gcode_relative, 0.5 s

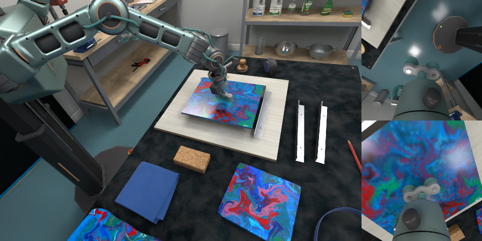R 734 -352 955, 23 -9 -97, 45 -87 19, 0. L 457 -25 1159, 0 -8 -100, -95 30 -3, 40. Camera 427 -884 1472, 14 69 -71, 93 -34 -15

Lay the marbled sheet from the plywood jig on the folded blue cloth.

T1 G91 G1 X-8.5 Y-2.5 Z13.2
T2 G91 G1 X-0.1 Y0.1 Z0.0
